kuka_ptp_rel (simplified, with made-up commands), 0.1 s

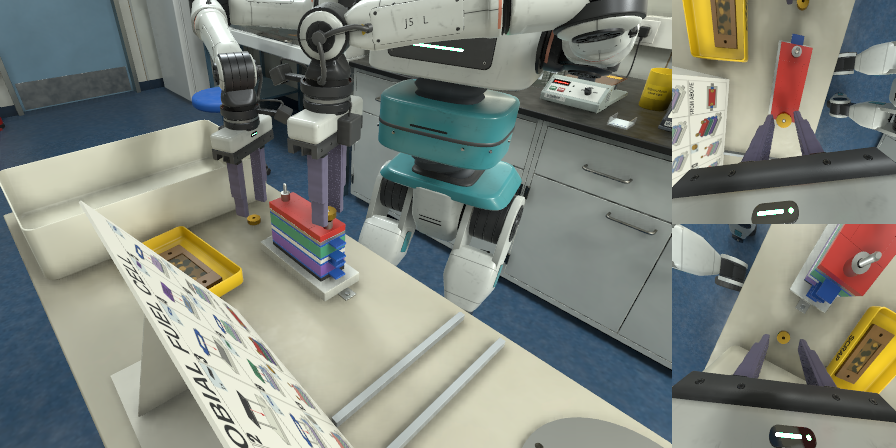R joints 99 55 -109 114 -90 77 -41, 413 -248 52, 0 0 -100, 99 16 0, 54. L joints 110 5 -107 79 112 -79 163, 470 -18 145, 0 0 -100, -100 -8 0, 37. Torso joints 329. Base. Camera 930 305 499, -69 -46 -56, -56 83 1

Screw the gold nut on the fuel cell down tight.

R: PTP_REL {A1 -0.08, A2 -0.06, A3 -0.04, A4 -0.01, A5 -0.09, A6 -0.07, A7 0.06}
L: PTP_REL {A1 -0.39, A2 0.42, A3 0.50, A4 0.30, A5 -0.56, A6 -0.09, A7 -9.24}
L: GRIP(12.8)
